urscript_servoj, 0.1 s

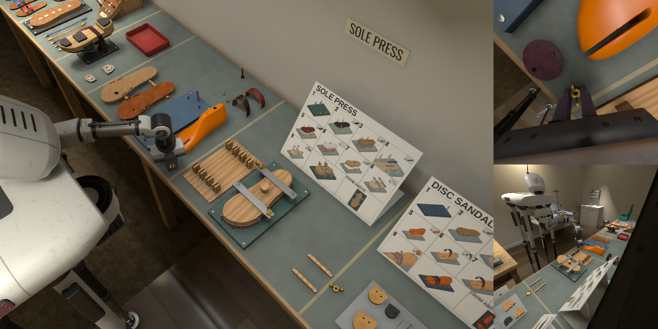R joints -95 89 97 127 -85 -85 80, 566 198 852, 0 0 -100, 92 -38 0, 17. Torso joints 642. Base. Camera 193 -640 2043, 39 45 -80, 74 -67 -1
servoj([-1.6526, 1.5520, 1.6981, 2.2174, -1.4778, -1.4812, 1.3918])
rq_move(216)
set_torso([0.642])
set_base([0.000, 0.000, 0.0000])

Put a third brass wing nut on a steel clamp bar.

servoj([-1.6529, 1.5536, 1.6956, 2.2187, -1.4798, -1.4824, 1.3908])
rq_move(255)
